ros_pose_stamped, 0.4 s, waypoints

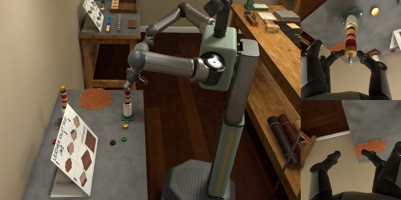R 587 -288 184, 41 4 -91, -9 100 0, 53, tips 0 -36 145, 23 103 129, 0 35 146, -23 101 131. L 546 20 231, 36 -9 -93, 27 96 1, 28, tips 0 24 144, 23 -78 145, 0 -22 146, -23 -78 146. Base. Camera 115 1545 1291, 15 -80 -59, -98 -21 4
right_pose: {position: {x: 0.5870, y: -0.2878, z: 0.1839}, orientation: {x: -0.046, y: 0.976, z: 0.009, w: 0.211}}
right_gripper: {position: 0.0535}
right_thumb: {thumb_x: 0.0000, thumb_y: -0.0362, thumb_z: 0.1447}
right_index: {index_x: 0.0230, index_y: 0.1029, index_z: 0.1290}
right_middle: {middle_x: 0.0000, middle_y: 0.0350, middle_z: 0.1460}
right_ring: {ring_x: -0.0230, ring_y: 0.1007, ring_z: 0.1309}
left_pose: {position: {x: 0.5460, y: 0.0196, z: 0.2308}, orientation: {x: 0.132, y: 0.973, z: -0.021, w: 0.189}}
left_gripper: {position: 0.0279}
left_thumb: {thumb_x: 0.0000, thumb_y: 0.0236, thumb_z: 0.1444}
left_index: {index_x: 0.0230, index_y: -0.0778, index_z: 0.1448}
left_middle: {middle_x: 0.0000, middle_y: -0.0220, middle_z: 0.1457}
left_ring: {ring_x: -0.0230, ring_y: -0.0776, ring_z: 0.1455}
base: {forward: 0.0000, left: 0.0000, turn_left: 0.000}

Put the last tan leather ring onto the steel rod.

right_pose: {position: {x: 0.5873, y: -0.2877, z: 0.1837}, orientation: {x: -0.046, y: 0.976, z: 0.009, w: 0.210}}
right_gripper: {position: 0.0545}
right_thumb: {thumb_x: 0.0000, thumb_y: -0.0362, thumb_z: 0.1446}
right_index: {index_x: 0.0230, index_y: 0.1028, index_z: 0.1291}
right_middle: {middle_x: 0.0000, middle_y: 0.0353, middle_z: 0.1461}
right_ring: {ring_x: -0.0230, ring_y: 0.1036, ring_z: 0.1290}
left_pose: {position: {x: 0.5461, y: 0.0200, z: 0.2300}, orientation: {x: 0.126, y: 0.974, z: -0.020, w: 0.189}}
left_gripper: {position: 0.0287}
left_thumb: {thumb_x: 0.0000, thumb_y: 0.0244, thumb_z: 0.1444}
left_index: {index_x: 0.0230, index_y: -0.0775, index_z: 0.1450}
left_middle: {middle_x: 0.0000, middle_y: -0.0228, middle_z: 0.1455}
left_ring: {ring_x: -0.0230, ring_y: -0.0782, ring_z: 0.1451}
base: {forward: 0.0000, left: 0.0001, turn_left: 0.000}
